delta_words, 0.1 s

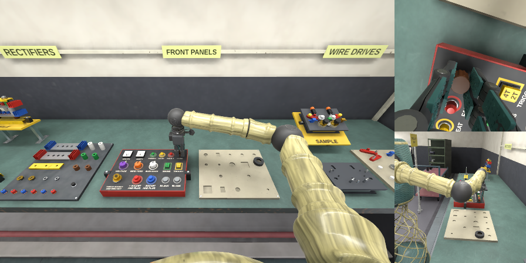R -98 625 619, 0 100 0, -1 0 -100, 23. Base. Head -12 38. Camera 1503, 0 61 79, 100 0 0

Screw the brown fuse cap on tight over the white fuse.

R down 1 tipaway 0 open 11 B500500500 E500500
